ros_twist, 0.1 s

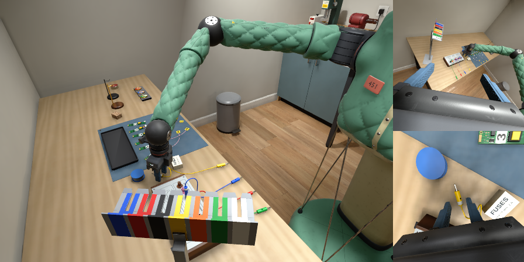R 882 -201 799, 9 -8 -99, -64 -76 0, 36. L 490 374 1368, 63 -56 -54, -54 -81 22, 110. Camera 905 470 1453, -21 -79 -58, -95 30 -6

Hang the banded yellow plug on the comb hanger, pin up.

right_twist: {linear: {x: 0.022, y: -0.037, z: -0.004}, angular: {x: 0.00, y: 0.01, z: 0.08}}
right_gripper: {position: 0.036}
left_twist: {linear: {x: 0.000, y: 0.000, z: 0.000}, angular: {x: 0.00, y: 0.00, z: 0.00}}
left_gripper: {position: 0.110}
